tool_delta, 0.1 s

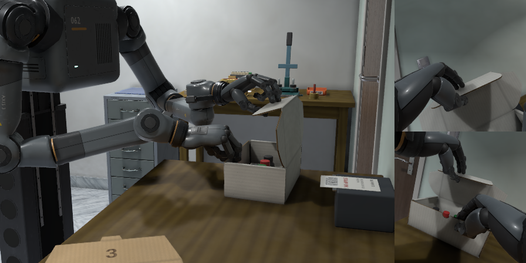R 84 317 1094, 57 78 26, 82 -50 -28, 0, tips 17 39 123, 24 55 125, 6 52 124, -14 43 57. L 172 192 1124, 63 51 -59, -51 84 19, 25, tips 17 -28 124, 25 -66 125, 6 -72 125, -13 -40 63. Base. Camera 1192, 0 22 97, 100 1 0

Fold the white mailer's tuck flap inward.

R500500500500500500501t502522491i499483493m500493497r500500500 L497506505498500499499t500501500i500499500m500504499r500500504 B500500500
